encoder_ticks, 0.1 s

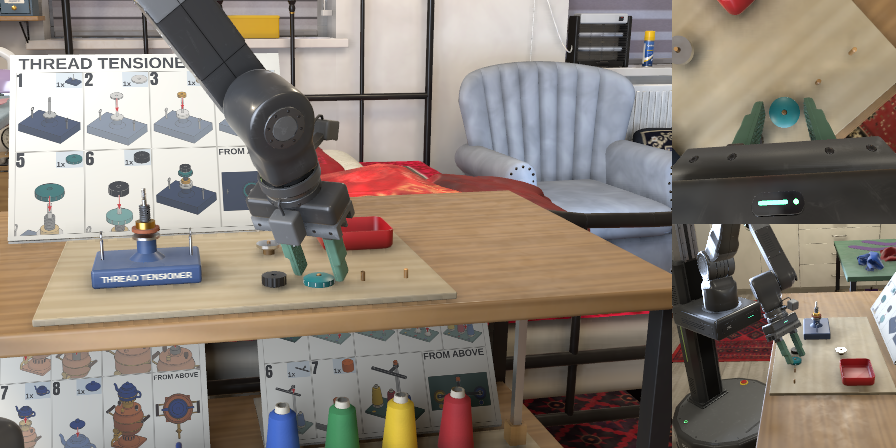R joints 16 44 93 25 16 143, 591 -185 30, 49 -2 -87, -3 -100 0, 46. Torso joints 416. Camera -282 -607 328, 88 40 -24, 42 -91 0
2229,2547,3102,2330,2233,3680,46,416

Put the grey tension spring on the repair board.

2224,2518,3107,2307,2258,3700,46,416
